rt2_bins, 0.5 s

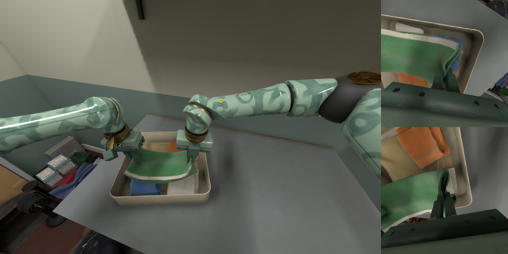R 438 2 165, 0 11 -99, -5 -99 -11, 6. L 434 205 166, 0 -13 -99, 4 99 -13, 8. Base. Head 0 40. Camera 154 5 559, 77 0 -64, 0 -100 0

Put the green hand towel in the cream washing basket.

0 128 128 128 128 128 128 242 128 128 128 129 130 129 243 128 136 131 128 128
